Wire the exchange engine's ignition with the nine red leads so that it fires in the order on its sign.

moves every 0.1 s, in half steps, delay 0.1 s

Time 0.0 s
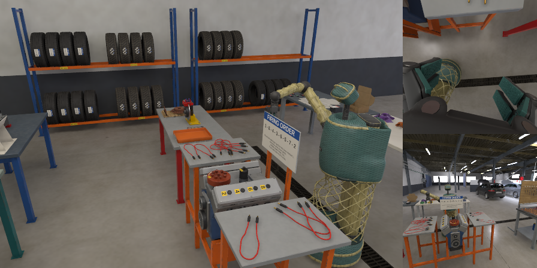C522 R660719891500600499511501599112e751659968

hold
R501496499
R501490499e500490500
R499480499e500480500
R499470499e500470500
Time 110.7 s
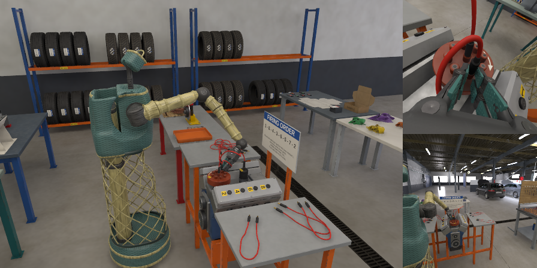C522 R536757732442563449434500575016e497636807

R506500497
R504500499
R503500500
hold
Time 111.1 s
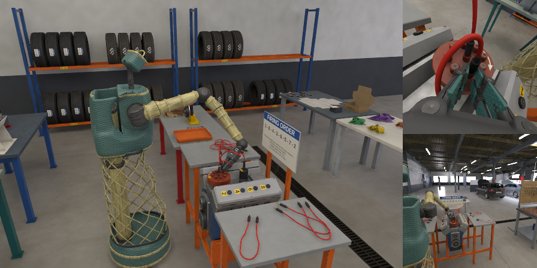C522 R537757732439563452437499578015e498636805

R500496500501492496500
R497488500506480489500
R497486500506480489500
hold
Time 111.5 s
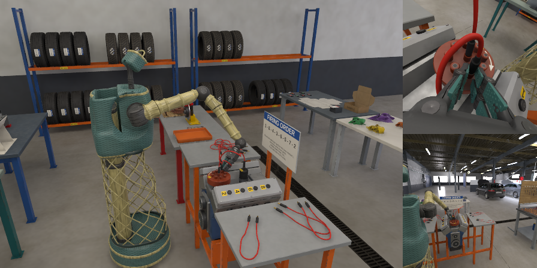C522 R536756732448568449431501572015e495630808

hold
R506500497496508504500
R509510497494518506500
R509518497494522503500
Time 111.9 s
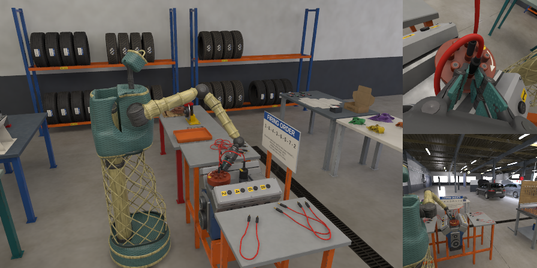C522 R536756732445567450433500574015e497633805

R507526496497514500500
R500532503500472497500
R496534510504442496500e466484563
R501536504504484496500e499492499
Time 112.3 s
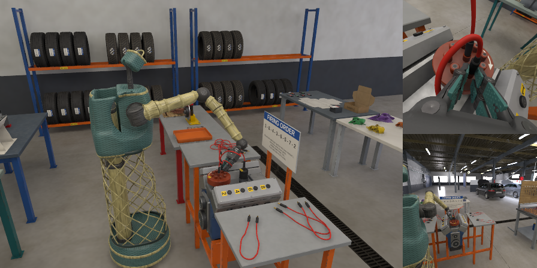C522 R537757732442563448434501575015e497636807

R510534493506538497500e537512426
R506534494506512497500e516496462
R498534507503462494500
R506504500501506501500e506510492 B500500499
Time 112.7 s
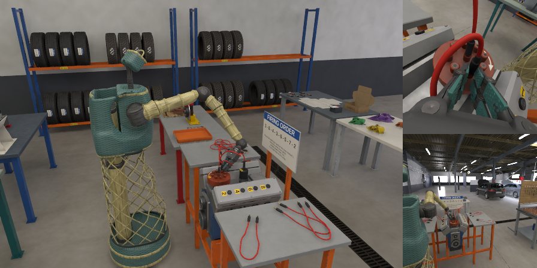C522 R536757732445564446430501571015e496632808

R510504496
hold
R503504497
hold
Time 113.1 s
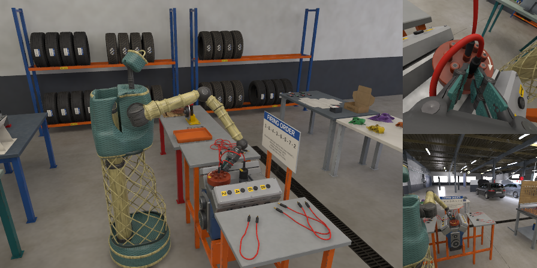C522 R537757732439563452437498577015e498634803

R503502497501492496500
R500498497504484490500
R499496499506480486500
R501496499
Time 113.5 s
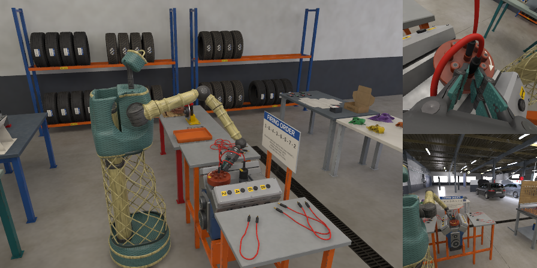C522 R536757732446567449431500572015e496629806

hold
hold
R503498497499498501513
hold
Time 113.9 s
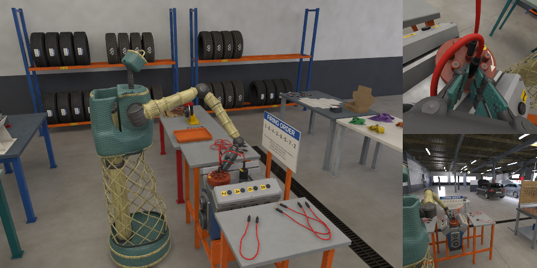C522 R536756732449568448429500570015e496629806

R503498497499498499500
R501500501
hold
hold
